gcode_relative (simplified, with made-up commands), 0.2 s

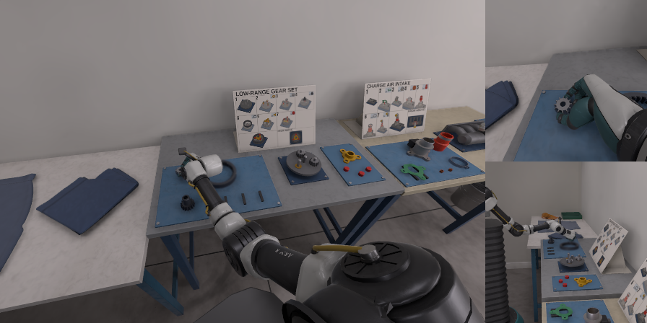R 698 -146 30, 37 60 -71, 85 -53 0, 20, tips 15 21 124, 15 69 125, 7 43 68, -10 40 61, -21 40 55. Base. Head -33 43. Camera 68 -48 640, 60 -40 -69, -54 -84 1

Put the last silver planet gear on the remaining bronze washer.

G91 G1 X-0.3 Y1.0 Z5.3 A0.0 B0.0 C0.0 S5.0
M100 (thumb) -0.3 1.5 0.0
M100 (middle) 0.1 0.1 -2.9
M100 (ring) 0.1 0.0 -1.9
M100 (little) -0.4 -0.2 -1.6
